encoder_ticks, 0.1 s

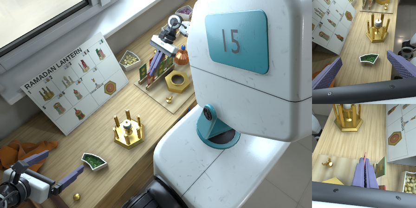R joints 53 43 -45 72 -81 88 -76, 527 -208 127, -5 64 -77, 100 8 0, 2. L joints -1 56 29 115 -80 98 -44, 385 330 243, 28 -61 -74, -91 -41 0, 128. Torso joints 385. Base. Camera 18 248 978, 37 -35 -86, -69 -72 0
2651,2536,1534,2866,1121,3046,1182,2,2036,2690,2377,3361,1143,3164,1553,128,385,0,0,2048

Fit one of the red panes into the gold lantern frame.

2689,2547,1542,2893,1136,3080,1227,0,2036,2690,2376,3361,1143,3164,1552,128,385,0,0,2048
